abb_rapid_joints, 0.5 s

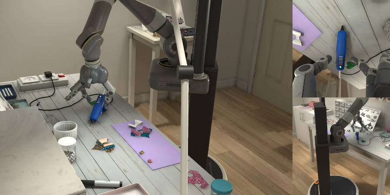R joints -12 42 58 101 -67 92 66, 364 370 840, -4 -27 -96, 99 -15 0, 58, tips 0 -41 176, 30 121 161, 0 40 178, -30 123 159. Torso joints 613. Base. Camera 74 1805 1478, 5 -92 -39, -100 -8 4
MoveAbsJ [-12.5,41.8,58.0,101.1,-66.5,91.6,66.0], vmax, fine, tool0;
g_MoveTo 57.5;
Set_thumb [0.0,-41.2,175.7];
Set_index [30.3,120.8,160.5];
Set_middle [0.0,39.6,178.3];
Set_ring [-30.3,122.8,158.8];
Set_torso [612.8];
Set_base [0.0,0.0,0.0];

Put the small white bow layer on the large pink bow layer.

MoveAbsJ [-12.8,40.3,59.3,97.8,-66.7,96.9,62.5], vmax, fine, tool0;
g_MoveTo 59.7;
Set_thumb [0.0,-42.7,175.7];
Set_index [30.3,124.8,156.7];
Set_middle [0.0,40.5,178.2];
Set_ring [-30.3,125.9,155.6];
